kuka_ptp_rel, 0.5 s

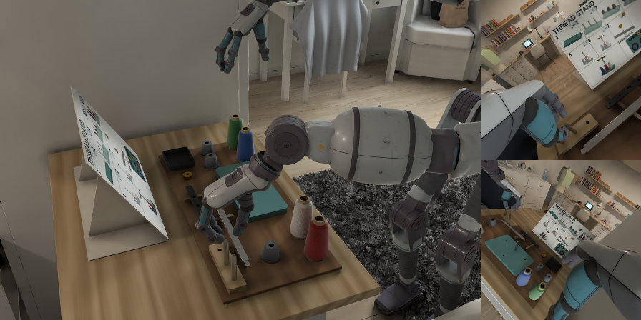R joints 33 97 -23 129 64 -52 48, 549 -439 284, 0 0 -100, 100 0 0, 119, tips 21 -13 152, 30 130 154, 6 130 155. L joints 84 19 -71 66 50 -57 25, 912 -6 124, 0 0 -100, -93 38 0, 20, tips 21 -38 153, 34 -78 155, 9 -78 155. Torso joints 520. Camera 1340 646 807, -49 -68 -54, -81 58 0

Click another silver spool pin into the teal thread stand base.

R: PTP_REL {A1 0.01, A2 0.07, A3 -0.05, A4 0.04, A5 -0.01, A6 0.06, A7 0.06}
L: PTP_REL {A1 -1.75, A2 -0.69, A3 -0.08, A4 -1.82, A5 -1.05, A6 2.13, A7 -0.54}
L: GRIP(14.3)
L: SET_thumb({thumb_x 0.1, thumb_y 0.8, thumb_z -0.1})
L: SET_index({index_x 0.0, index_y -0.7, index_z -0.1})
L: SET_middle({middle_x 0.0, middle_y -1.0, middle_z -0.1})
